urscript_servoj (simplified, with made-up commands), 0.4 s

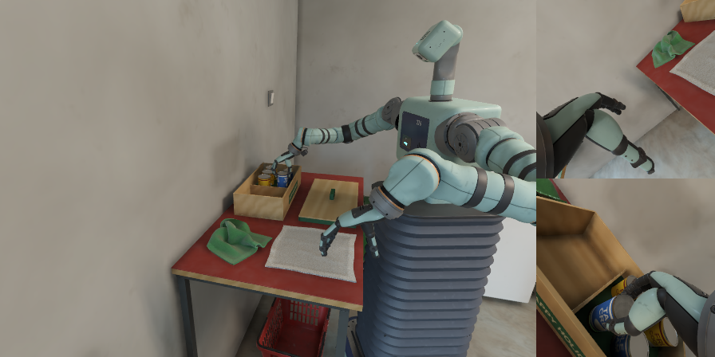R joints 31 58 -31 110 62 -88 77, 500 -300 104, 0 0 -100, 99 -12 0, 39, tips 14 10 105, 18 61 105, 4 63 105. L joints -7 79 19 109 103 -76 23, 406 471 212, 0 0 -100, -98 20 0, 81, tips 13 10 103, 18 -89 104, 3 -90 105. Torso joints 317. Base. Camera 577 1002 564, -1 -94 -34, -100 1 0
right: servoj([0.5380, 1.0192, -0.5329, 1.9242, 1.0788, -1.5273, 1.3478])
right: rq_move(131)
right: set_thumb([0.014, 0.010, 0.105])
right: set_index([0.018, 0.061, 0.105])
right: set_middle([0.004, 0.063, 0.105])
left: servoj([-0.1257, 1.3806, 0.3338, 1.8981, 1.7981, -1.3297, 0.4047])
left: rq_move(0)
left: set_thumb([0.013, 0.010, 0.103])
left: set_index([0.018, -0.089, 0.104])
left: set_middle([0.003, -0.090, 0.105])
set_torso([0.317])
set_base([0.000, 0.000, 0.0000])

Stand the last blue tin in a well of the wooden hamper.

right: servoj([0.5295, 1.0054, -0.5411, 1.9060, 1.0518, -1.5042, 1.3353])
right: rq_move(178)
right: set_thumb([0.016, 0.039, 0.097])
right: set_index([0.017, 0.044, 0.100])
right: set_middle([0.004, 0.052, 0.102])
set_base([0.000, 0.000, 0.0001])
